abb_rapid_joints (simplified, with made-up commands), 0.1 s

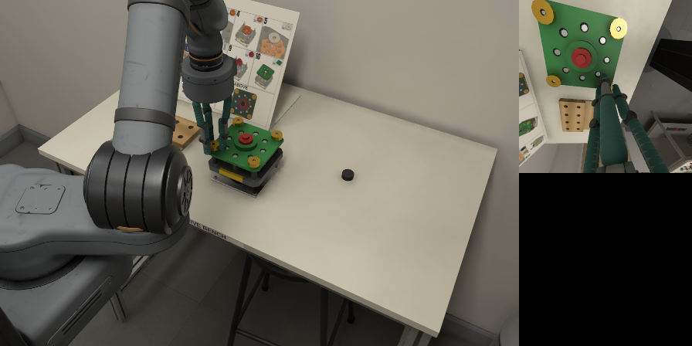R joints 61 -85 43 97 -12 47 49, 502 21 109, 0 0 -100, -61 -79 0, 24. Torso joints 845. Base. Camera -146 -461 781, 63 36 -69, 49 -87 0
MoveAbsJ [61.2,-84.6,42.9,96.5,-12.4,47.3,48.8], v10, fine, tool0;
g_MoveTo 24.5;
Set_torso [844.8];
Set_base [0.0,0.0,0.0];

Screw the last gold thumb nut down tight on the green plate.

MoveAbsJ [61.8,-85.2,43.2,95.9,-12.4,47.7,77.8], v30, fine, tool0;
g_MoveTo 18.9;
